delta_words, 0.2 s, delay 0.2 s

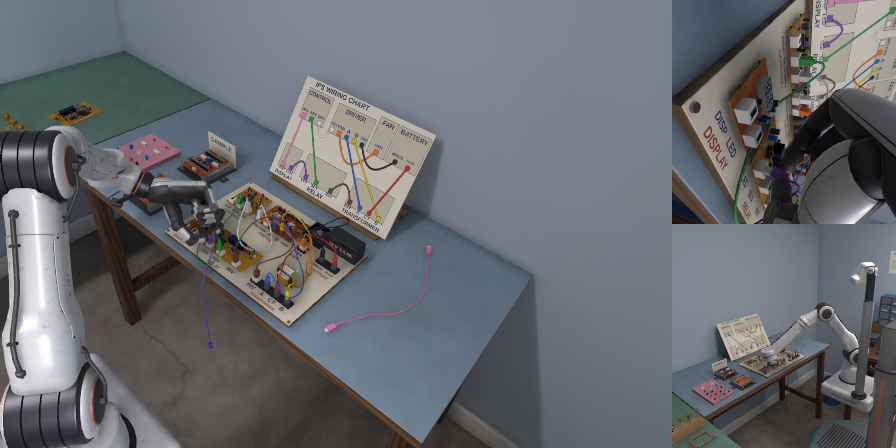R -217 849 858, 60 59 -53, 65 2 76, 0, tips 25 51 155, 26 81 156, 9 64 91, -14 61 81, -31 59 74. Base. Camera 1719, 7 66 74, 99 -11 0

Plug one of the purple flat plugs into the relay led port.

R right 2 up 1 tipnear 1 tipright 1t500503498i501495497m500500499r500500500l501500500 B500500500
